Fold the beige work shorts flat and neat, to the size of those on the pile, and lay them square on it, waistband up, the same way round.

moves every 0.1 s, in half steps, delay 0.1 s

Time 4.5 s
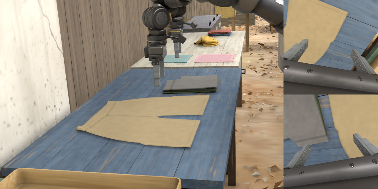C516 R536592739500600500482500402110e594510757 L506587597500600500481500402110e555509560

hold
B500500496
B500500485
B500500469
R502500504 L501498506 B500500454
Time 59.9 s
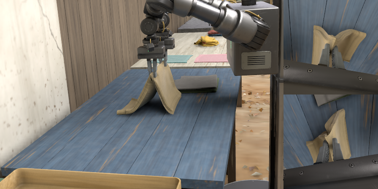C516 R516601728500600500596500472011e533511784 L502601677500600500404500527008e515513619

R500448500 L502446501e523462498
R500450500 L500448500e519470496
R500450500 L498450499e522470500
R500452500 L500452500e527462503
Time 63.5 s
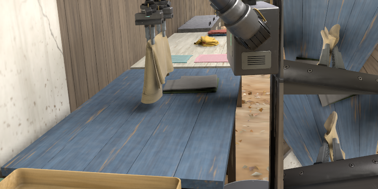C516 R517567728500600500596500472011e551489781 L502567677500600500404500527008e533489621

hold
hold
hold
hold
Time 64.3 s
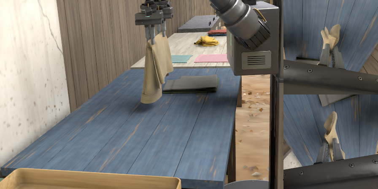C516 R517567728500600500596500472011e551489781 L502567677500600500404500527008e533489621

hold
hold
hold
hold
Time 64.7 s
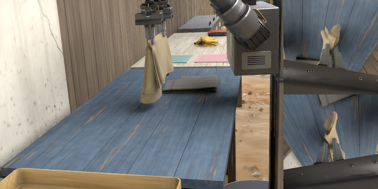C516 R517567728500600500596500472011e551489781 L502567677500600500404500527008e533489621

hold
hold
B494500500
B482500500
R506496499500498500500 B467500499
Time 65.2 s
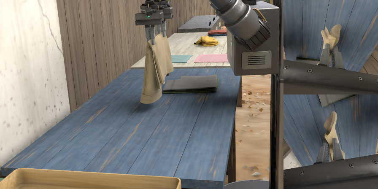C516 R517567728500600500596500472011e551489781 L503567677500600500404500527008e534488621

B455500499
B446500499
B441500499
B440500499
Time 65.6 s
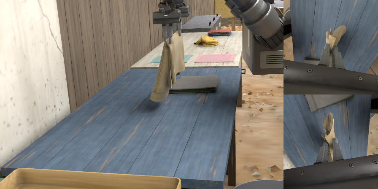C516 R538567725500600500596500473011e569489779 L524567674500600500404500527008e551488619

B443500499
B451500500
B462500500
B475500500
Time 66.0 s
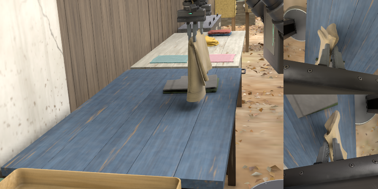C516 R562566722500600500596501473011e593489776 L547567671499600500404499527008e575489616

B489500499
B498500492
B502500478
R498500503 B501500461
